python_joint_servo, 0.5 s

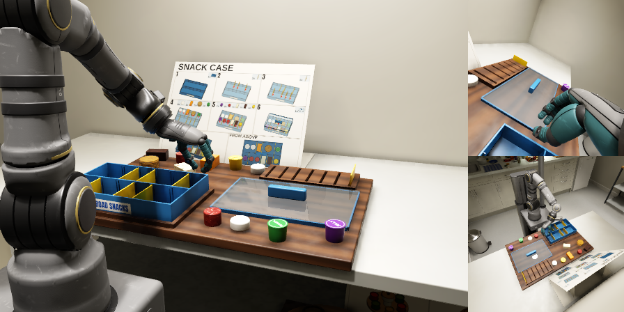R joints -17 -3 -4 127 -51 64 141, 415 -54 106, 33 -8 -94, -8 -100 6, 13, tips 12 26 104, 18 52 105, 3 52 105. Torso joints 492. Base. Camera -365 -441 406, 88 35 -31, 36 -93 -2
arm.servo_j([-0.298, -0.051, -0.069, 2.211, -0.896, 1.111, 2.453])
arm.gripper.move(0.013)
arm.move_thumb(0.012, 0.026, 0.104)
arm.move_index(0.018, 0.052, 0.105)
arm.move_middle(0.003, 0.052, 0.105)
torso.move(0.492)
base.move(0.000, 0.000, 0.000)

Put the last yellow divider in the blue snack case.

arm.servo_j([-0.084, 0.188, -0.242, 1.927, -0.876, 0.827, 2.131])
arm.move_thumb(0.012, 0.027, 0.104)
